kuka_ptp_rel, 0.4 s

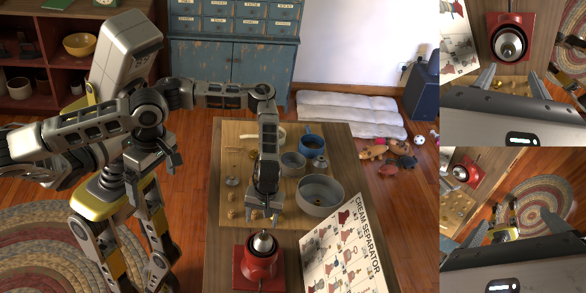R joints 158 36 -122 90 -39 105 -134, 354 -193 1330, 0 0 -100, 0 -100 0, 110. L joints 95 32 -102 91 -86 80 -11, 480 129 981, 0 0 -100, -94 -35 0, 68. Torso joints 466. Base. Camera 840 -676 2036, -41 63 -66, 82 57 4

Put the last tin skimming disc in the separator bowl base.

R: PTP_REL {A1 -0.04, A2 0.10, A3 -0.05, A4 0.16, A5 -0.06, A6 -0.13, A7 0.00}
L: PTP_REL {A1 -0.27, A2 16.50, A3 -4.78, A4 19.04, A5 -5.95, A6 -3.93, A7 3.12}
SET_torso({t1 0.8})
